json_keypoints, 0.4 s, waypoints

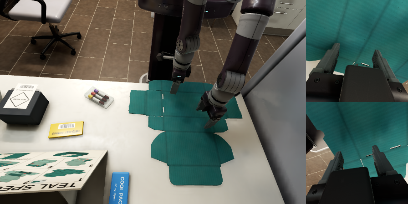R 401 -31 57, 1 0 -100, 99 -17 1, 67. L 550 88 42, 0 0 -100, -98 -22 -1, 77. Base. Camera 872 -184 607, -56 8 -83, 0 99 10
{"right": {"points": [399.8, -30.6, 177.0, 357.8, -23.8, 56.7, 443.5, -38.4, 57.4]}, "left": {"points": [549.8, 87.7, 162.1, 503.2, 77.4, 41.8, 597.5, 98.8, 42.3]}, "base": [0.0, 0.0, 0.000]}

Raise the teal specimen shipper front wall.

{"right": {"points": [320.3, -35.9, 158.9, 310.3, -15.2, 31.0, 405.0, -13.7, 62.8]}, "left": {"points": [549.5, 60.4, 137.0, 494.4, 59.6, 16.7, 606.1, 60.6, 17.4]}, "base": [-0.1, 0.0, 0.000]}
